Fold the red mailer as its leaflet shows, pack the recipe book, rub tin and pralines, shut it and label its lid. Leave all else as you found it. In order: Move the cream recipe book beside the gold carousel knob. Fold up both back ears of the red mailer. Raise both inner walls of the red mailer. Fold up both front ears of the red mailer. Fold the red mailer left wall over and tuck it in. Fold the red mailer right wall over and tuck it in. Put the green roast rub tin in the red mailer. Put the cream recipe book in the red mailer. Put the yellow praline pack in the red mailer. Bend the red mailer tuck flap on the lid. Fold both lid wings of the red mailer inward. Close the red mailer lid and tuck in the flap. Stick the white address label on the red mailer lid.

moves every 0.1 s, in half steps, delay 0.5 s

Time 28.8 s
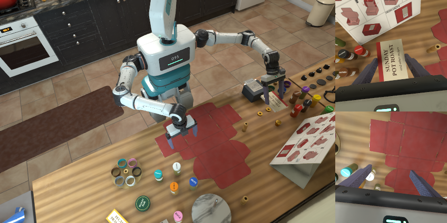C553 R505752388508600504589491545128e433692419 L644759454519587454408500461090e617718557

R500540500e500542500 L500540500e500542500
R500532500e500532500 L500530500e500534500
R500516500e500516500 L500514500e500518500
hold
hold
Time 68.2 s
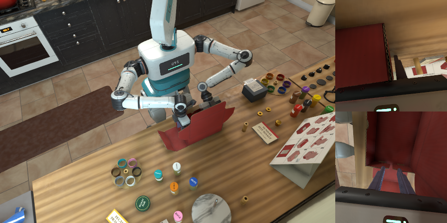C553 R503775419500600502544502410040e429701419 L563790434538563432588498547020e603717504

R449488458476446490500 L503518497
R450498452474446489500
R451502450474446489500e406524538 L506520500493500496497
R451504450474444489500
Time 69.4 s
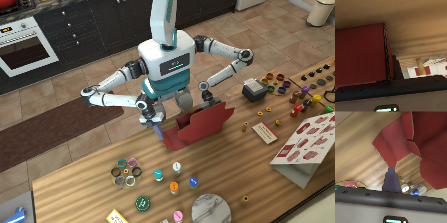C553 R474768400531591472592464485000e381710438 L562790434533563430590501543009e604716506

R513562497496494499500
R516544502
R517524506
R522508510
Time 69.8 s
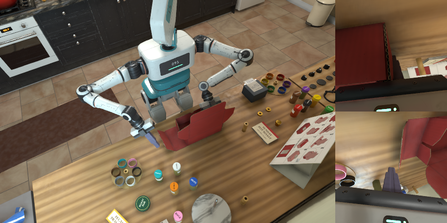C553 R469776393550582472586458529000e371717449 L562790434533563430590501543009e604716506

R530498514502500500500
R539490516502500499500
R546484520503500497510e520488478 Le498520493
R546472522503500495500
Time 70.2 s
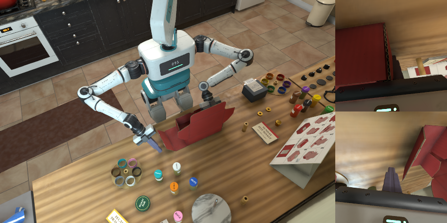C553 R472788392554580473582458539000e372719447 L562790434533563430590501543009e604716506

R543462519504500493535
R533464515504500491500
R528468511505500489540
R530476512505500487536
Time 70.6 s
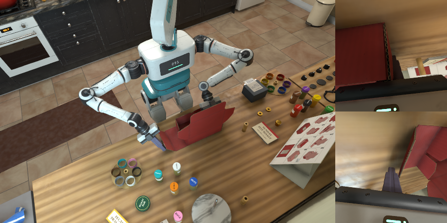C553 R478788395554580473582458539000e375719444 L562790434533563430590501543009e604716506

R535482515505500487500
R545488520504500491500
R554492524503498495500
R557492527e537490468
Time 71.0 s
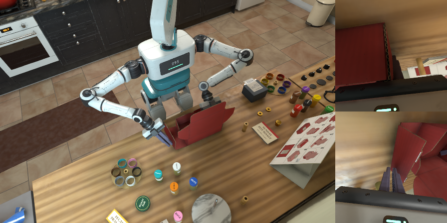C553 R487781399558578475580452537018e378717441 L562790434533563430590501543009e604716506

R553494526e539486469
R548500521
R543504517
R535506515
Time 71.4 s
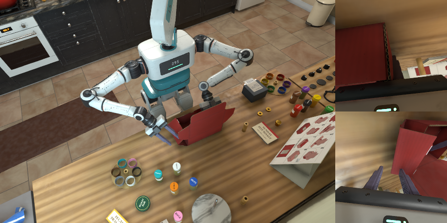C553 R494776403564573478575444535054e379716439 L562790434533563430590501543009e604716506

R526508511499500504500
R515512506494502509500
R508512500487504511500
R504514499486504513500
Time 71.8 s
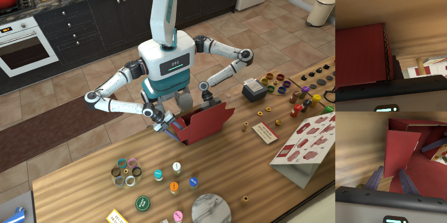C553 R506774408565573479574444535054e388714432 L562790434533563430590501543009e604717506

R505514497486504513500
R505514497484504513500
R505514497482504514500
R505514497482504514500
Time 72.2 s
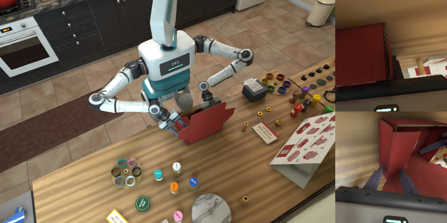C553 R511775411563574476577447536054e395714428 L562790434533563430590501543009e604717506

R504514499482504512493
R502516499482504512500
R501516496484504514500
R501516496484502514500
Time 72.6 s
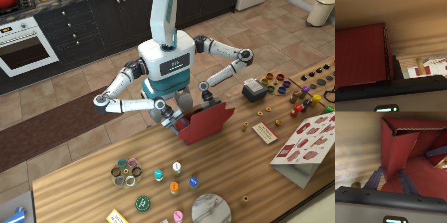C553 R512778411555576466582459539054e402713424 L562790434533563430590501543009e604717506

R499516496480502513500
R498520493476502514490 L505520497
R494524490474504514476
R494522492475502510500e545512493
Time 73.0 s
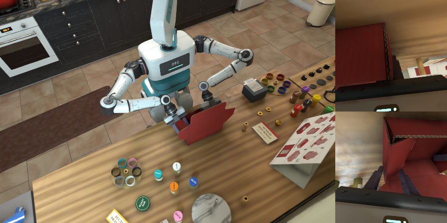C553 R513780411546575453587473542054e411713421 L562790434533563430590501543009e604717506

R493524494480500507490e534514496
R486528490490504508500e523516500
R482528489498506508500e510514501
R481526487500508506500e502506499
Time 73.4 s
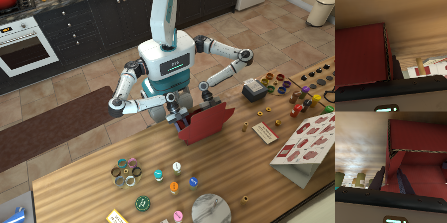C553 R512783410537571440590489543038e422714418 L562790434533563430590501543009e604717506

R484518490e500506500
hold
R489510493501502504500
R492510492501502504503
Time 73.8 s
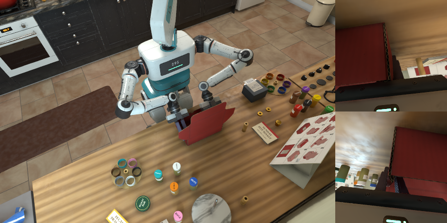C553 R510786409532562429591501542018e430717417 L562790434533563430590501543009e604717506

hold
hold
R500502498500500500500 L500502498500500500500
hold
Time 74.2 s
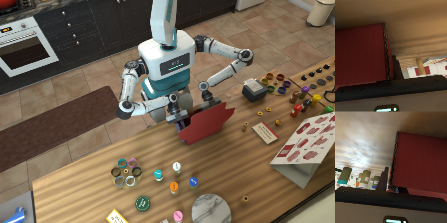C553 R508788408530563428592502540018e431718417 L562790434533563430590501543009e604717506

hold
hold
hold
R493506494 L502510499493498496500
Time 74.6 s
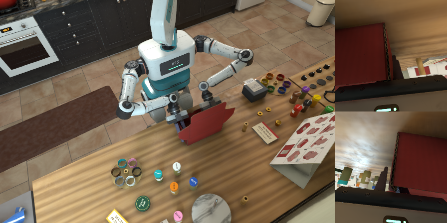C553 R508788408529563428592503539021e431718417 L562790434533563430590501543009e604717506

R490508491500500502500 L504514499491498494500
L504518501493498496500
R494508492500502502500
hold
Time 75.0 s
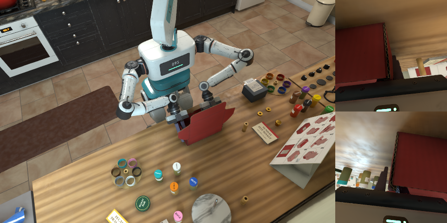C553 R508788408529563428592503540021e431718417 L562790433532565431590501543009e604716506

hold
hold
R494510492
R494516492496500499500
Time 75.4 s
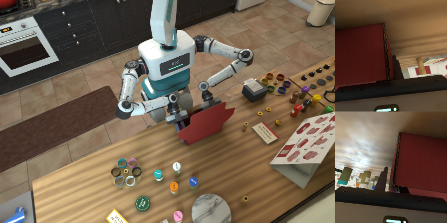C553 R508788408529564429592503540021e430717417 L562789433533563430590501543009e604716506

R492520492494500499500
R490526491492500498500
R490528491
R490530491492500498500
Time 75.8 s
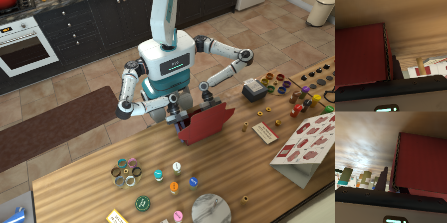C553 R508789408529564429592503539021e430718417 L562790433533564430590501543009e604716506

R490528491490498498500
hold
hold
hold
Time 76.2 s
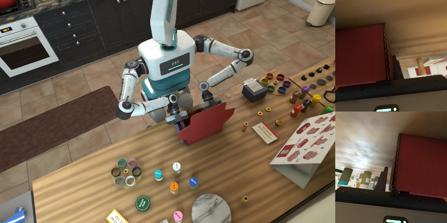C553 R508789407529563428592503539021e430718417 L562790433533563430590501543009e604716506

R502510492493496496500 L505506497495498497500
R510496494499492496509 L505498495497500497521
R512492493496492493500 L506496493497500497500
hold
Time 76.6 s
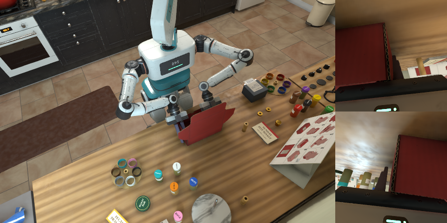C553 R507790408528564429592503539021e430719417 L562790433533563430590501543009e604716506

hold
hold
hold
R500496502502500500500 L500496502504500501500
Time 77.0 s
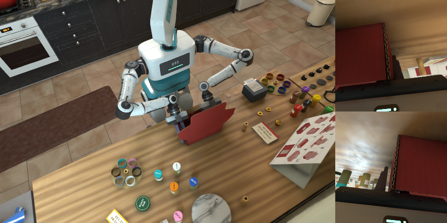C553 R508790408529566431591502541021e429717417 L562790433533564430590500543009e604716506

R494466509522500510500e498494500 L498468510522498510500e513482522
R486428515541502519500e453474505 L493430519541498519500e522474537
R480412520552500524500e457472507 L488412524549500525500e514474526
R478414521552498524500e476466506 L489414526551502526500e503466513
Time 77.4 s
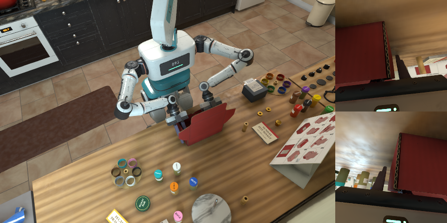C553 R509789407532564430591501542030e428718417 L563789432533563430590500543030e604716506

R446440509535498515500 L527442546535502517500
R406470488 L571472570
R384488478502500500500 L595490582
R380494476500500500540 L601492582500498500540
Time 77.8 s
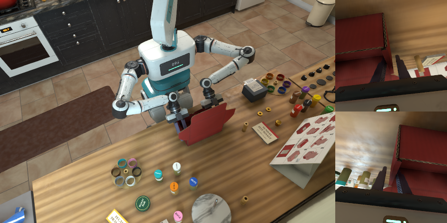C553 R507781409526576441591501541030e423715418 L562781435529576441590499544030e606713510

R380494476500506500540 L601494582502498500540
R382494476498512501540 L601494580502498500540
R384492470498514501540 L605494566502498499540
R388492461498514501540 L607494542502498499540
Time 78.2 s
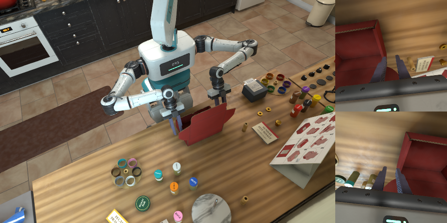C553 R495768410517591463591500542030e410710421 L569768445518591462591500542030e611708522

R416496435500514502528 L593496483502498500540e498498510
R450500405500514502500 L574498420502498500540e506486437
R476502384498514501500 L562502388502498499500e505486398
R492502380498514500500 L555504382502498499500e499488392
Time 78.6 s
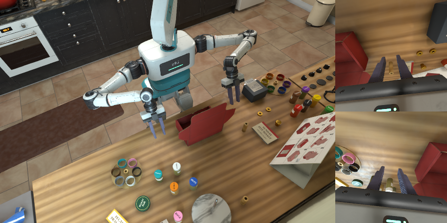C553 R468766405516591462592500539055e383714436 L591766463517591462590501543047e617712552

R500500378498512500500 L549500391500498498500
R501500376496512501500e551490453 L544500400500498498500
R501500376496514501500 L535500420500498498500
R502498379496514501500 L523500442
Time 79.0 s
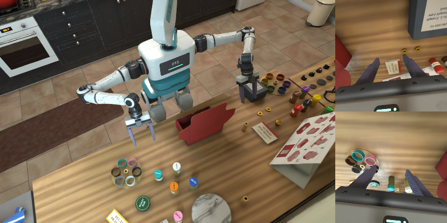C553 R450765391512591460596500529098e373716446 L611765460517591463590501544089e617713557

R504498389496514499500 L512500468499498498500
R503498400494514499500 L503502488
R502498420494514500500
R502500443496512501500
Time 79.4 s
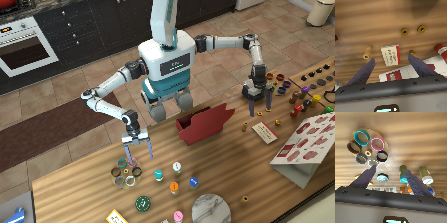C553 R448765364508591458598500520098e382715436 L622765436517592465589500545110e616711534

R504500468498508500500
hold
R502498499
hold
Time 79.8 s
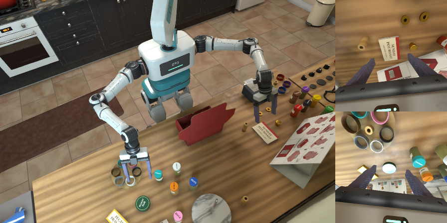C553 R448765340504590456600500510098e397714426 L626765429518592466589500546110e613711527

hold
hold
L500498500
L502498500
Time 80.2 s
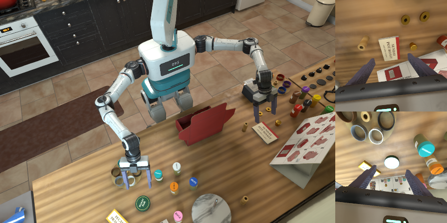C553 R448765332501590455600500504098e404713423 L626765429518592466589500546110e613711527

hold
hold
hold
R502534484 L506544483
R504566468 L514586469
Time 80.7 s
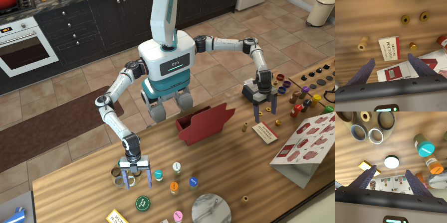C553 R448765332501589455600500504098e404713423 L626765429518592465589499546110e613711527

R506580460 L518604463
R505574464 L517594467
R502568468498500500500 L513574474
R502562469 L509552480
R502548478 L505526489
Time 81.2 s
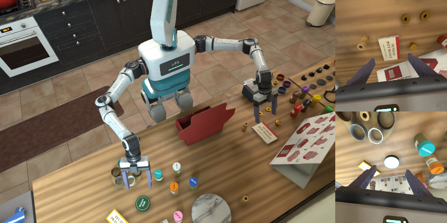C553 R448767331501589455600500504098e405714423 L626768427518592465589500546110e613712525

R502532484498500500476 L500508498500498500477
R502514492
R500504498
hold
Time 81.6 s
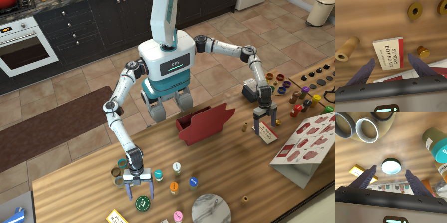C553 R449784323501589455600500504098e414721420 L630789420518592466589500546110e611721518

hold
R500500500500500500496
R500492500 L500492500
R500454500 L500446500
